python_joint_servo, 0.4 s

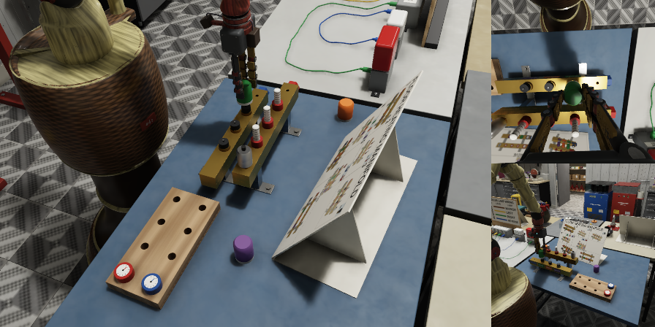R joints -17 2 40 107 1 31 6, 451 130 161, 0 1 -100, -17 98 1, 39. Torso joints 278. Base. Camera 1002 -612 859, -42 54 -73, 84 54 -8
arm.servo_j([-0.292, 0.030, 0.697, 1.870, 0.016, 0.539, 0.105])
arm.gripper.move(0.039)
torso.move(0.278)
base.move(0.000, 0.000, 0.000)

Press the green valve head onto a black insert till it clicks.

arm.servo_j([-0.293, 0.034, 0.703, 1.871, 0.012, 0.527, 0.108])
arm.gripper.move(0.030)
